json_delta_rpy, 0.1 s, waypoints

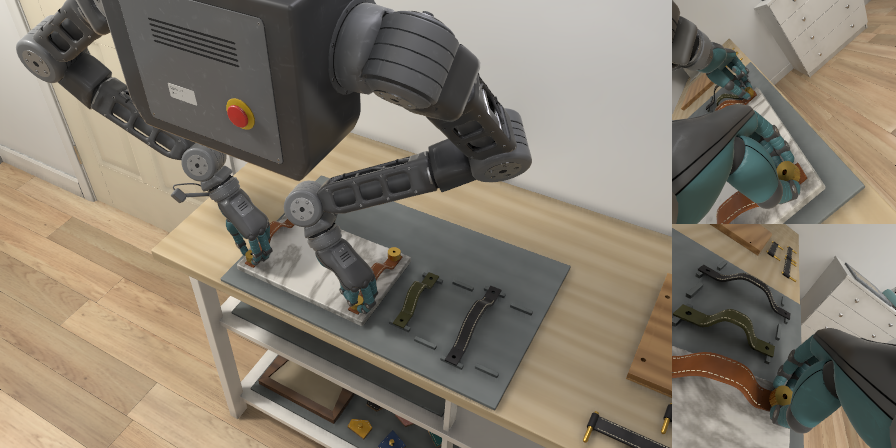R 73 -123 53, -1 -1 -100, -24 -97 1, 20, tips 14 30 124, 24 63 125, 6 65 125, -10 41 59. L 69 133 53, 2 0 -100, 13 99 0, 20, tips 16 -29 124, 23 -64 125, 6 -64 126, -10 -40 60. Base. Camera -665 -621 1094, 59 43 -69, 54 -84 -6

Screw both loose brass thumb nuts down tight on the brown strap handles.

{"right": {"position": {"x": -1.5, "y": -1.1, "z": -0.1}, "rotation": {"roll": 0.4, "pitch": -0.1, "yaw": -40.2}, "grip": 0.04, "thumb": {"thumb_x": 2.2, "thumb_y": 9.1, "thumb_z": -2.1}, "index": {"index_x": -0.9, "index_y": -4.4, "index_z": -1.2}, "middle": {"middle_x": 0.1, "middle_y": -4.9, "middle_z": -1.7}, "ring": {"ring_x": 0.0, "ring_y": 0.5, "ring_z": -1.6}}, "left": {"position": {"x": -0.3, "y": 0.4, "z": -0.2}, "rotation": {"roll": 0.2, "pitch": 0.6, "yaw": -34.2}, "grip": 0.06, "thumb": {"thumb_x": -1.4, "thumb_y": -9.6, "thumb_z": -2.1}, "index": {"index_x": -0.3, "index_y": 3.5, "index_z": -0.9}, "middle": {"middle_x": 0.0, "middle_y": 4.5, "middle_z": -1.6}, "ring": {"ring_x": 0.0, "ring_y": -0.5, "ring_z": -1.6}}, "base": {"forward": -0.2, "left": -0.3, "turn_left": 0.0}}
